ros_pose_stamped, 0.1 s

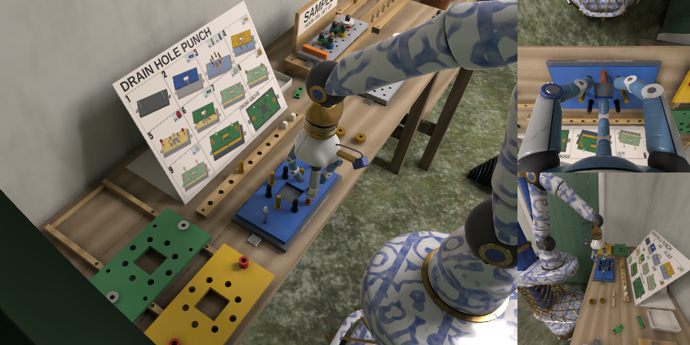R 402 7 79, 0 0 -100, 50 87 0, 36, tips 0 -26 146, 22 13 147, -22 13 146. Base. Camera 166 562 768, 37 -56 -75, -82 -57 2
pose: {position: {x: 0.4016, y: 0.0067, z: 0.0789}, orientation: {x: -0.258, y: -0.966, z: 0.001, w: 0.001}}
gripper: {position: 0.0356}
thumb: {thumb_x: 0.0000, thumb_y: -0.0257, thumb_z: 0.1464}
index: {index_x: 0.0224, index_y: 0.0130, index_z: 0.1468}
middle: {middle_x: -0.0223, middle_y: 0.0130, middle_z: 0.1465}
base: {forward: 0.0000, left: 0.0000, turn_left: 0.000}

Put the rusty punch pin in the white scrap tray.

pose: {position: {x: 0.4016, y: 0.0067, z: 0.0737}, orientation: {x: -0.258, y: -0.966, z: 0.000, w: 0.001}}
gripper: {position: 0.0304}
thumb: {thumb_x: 0.0000, thumb_y: -0.0207, thumb_z: 0.1464}
index: {index_x: 0.0174, index_y: 0.0100, index_z: 0.1468}
middle: {middle_x: -0.0183, middle_y: 0.0110, middle_z: 0.1465}
